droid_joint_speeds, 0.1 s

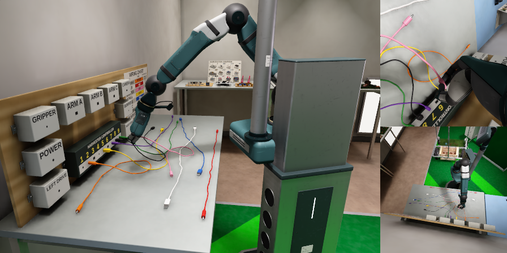R joints -80 31 103 17 -90, 197 573 134, 66 27 -70, -73 43 -53, 4, tips 17 31 106, 19 54 108, 7 45 66. Torso joints 635. Base. Camera -797 568 491, 93 -21 -31, -22 -97 -1

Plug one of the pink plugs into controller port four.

[0.00, 0.00, 0.00, 0.00, 0.00, 0.99, 0.000, 0.000, 0.000, 0.000, 0.000, 0.000, 0.000, 0.000, 0.000, 0.000, 0.149, 0.002, 0.30]
